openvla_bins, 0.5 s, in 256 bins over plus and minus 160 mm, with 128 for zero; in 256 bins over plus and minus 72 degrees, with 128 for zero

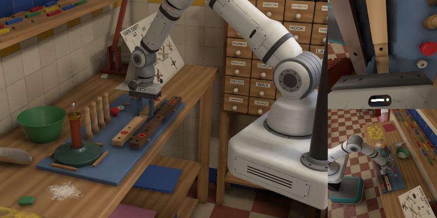R -69 17 1665, 1 91 42, -93 -14 33, 34. Base. Camera 1539, -1 -91 -41

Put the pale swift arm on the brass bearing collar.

127 68 100 128 134 131 0 128 128 128
